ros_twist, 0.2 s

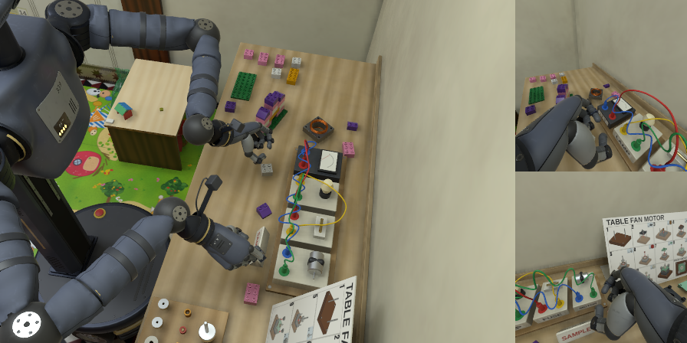R 595 -191 165, 36 47 -81, 80 -60 0, 12, tips 17 28 107, 17 66 108, 6 43 74, -10 40 66, -21 39 60. L 594 79 156, 63 -17 -76, -29 -96 -3, 12, tips 17 -28 106, 17 -66 108, 7 -44 74, -10 -40 66, -21 -39 59. Base. Camera 644 -664 1104, -6 58 -81, 99 15 4

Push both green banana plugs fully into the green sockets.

right_twist: {linear: {x: -0.073, y: 0.026, z: 0.052}, angular: {x: -0.22, y: 0.17, z: 0.10}}
right_gripper: {position: 0.012}
right_thumb: {thumb_x: 0.000, thumb_y: 0.000, thumb_z: 0.000}
right_index: {index_x: 0.000, index_y: 0.000, index_z: 0.000}
right_middle: {middle_x: 0.000, middle_y: 0.000, middle_z: 0.000}
right_ring: {ring_x: 0.000, ring_y: 0.000, ring_z: 0.000}
right_little: {little_x: 0.000, little_y: 0.000, little_z: 0.000}
left_twist: {linear: {x: -0.073, y: 0.065, z: 0.062}, angular: {x: -0.01, y: 0.22, z: -0.67}}
left_gripper: {position: 0.013}
left_thumb: {thumb_x: 0.000, thumb_y: 0.000, thumb_z: 0.000}
left_index: {index_x: 0.000, index_y: 0.000, index_z: 0.000}
left_middle: {middle_x: 0.000, middle_y: 0.000, middle_z: 0.000}
left_ring: {ring_x: 0.000, ring_y: 0.000, ring_z: 0.000}
left_little: {little_x: 0.000, little_y: 0.000, little_z: 0.000}
cmd_vel: {linear: {x: 0.000, y: 0.000}, angular: {z: 0.00}}
